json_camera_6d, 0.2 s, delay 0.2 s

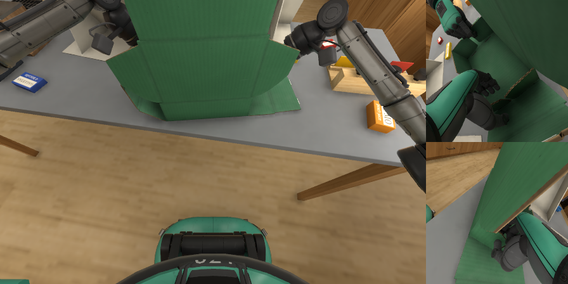R 116 -146 477, -10 54 84, -99 -16 -2, 0, tips 17 42 106, 19 56 108, 7 45 63, -10 43 55, -22 42 50. L -140 -168 480, -19 43 89, -98 -7 -17, 52, tips 15 -13 124, 21 -80 125, 4 -80 125, -12 -81 122, -27 -83 109. Base. Head 0 47. Camera 394, 0 -46 -89
{"right": {"position": [0.116, -0.146, 0.477], "rotation": [-0.124, 0.827, -0.549, -0.987, -0.159, -0.016], "gripper": 0.000, "thumb": [0.017, 0.042, 0.106], "index": [0.019, 0.056, 0.108], "middle": [0.007, 0.045, 0.063], "ring": [-0.010, 0.043, 0.055], "little": [-0.022, 0.042, 0.050]}, "left": {"position": [-0.140, -0.168, 0.480], "rotation": [0.012, 0.902, -0.432, -0.982, -0.070, -0.173], "gripper": 0.052, "thumb": [0.015, -0.013, 0.124], "index": [0.021, -0.080, 0.125], "middle": [0.004, -0.080, 0.125], "ring": [-0.012, -0.081, 0.122], "little": [-0.027, -0.083, 0.109]}, "base": [0.000, 0.000, 0.000], "head": [0.001, 0.819]}

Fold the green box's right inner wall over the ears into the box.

{"right": {"position": [0.116, -0.143, 0.484], "rotation": [-0.125, 0.814, -0.567, -0.988, -0.157, -0.008], "gripper": 0.000, "thumb": [0.022, 0.062, 0.091], "index": [0.023, 0.036, 0.093], "middle": [0.007, 0.044, 0.063], "ring": [-0.010, 0.043, 0.056], "little": [-0.021, 0.041, 0.051]}, "left": {"position": [-0.140, -0.174, 0.467], "rotation": [0.013, 0.898, -0.440, -0.984, -0.067, -0.165], "gripper": 0.053, "thumb": [0.015, -0.013, 0.124], "index": [0.021, -0.080, 0.125], "middle": [0.004, -0.081, 0.125], "ring": [-0.012, -0.081, 0.122], "little": [-0.027, -0.083, 0.109]}, "base": [0.000, 0.000, 0.000], "head": [0.003, 0.818]}
